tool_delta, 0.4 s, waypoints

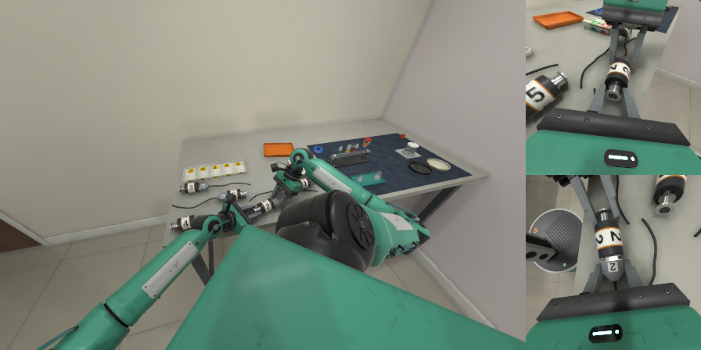R 55 551 480, -43 87 -25, -51 0 86, 39. L -29 551 429, 67 42 61, 64 11 -76, 29. Camera 1374, 0 65 76, 100 0 0

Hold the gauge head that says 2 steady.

R493500495500500500461 L500499501501500499471
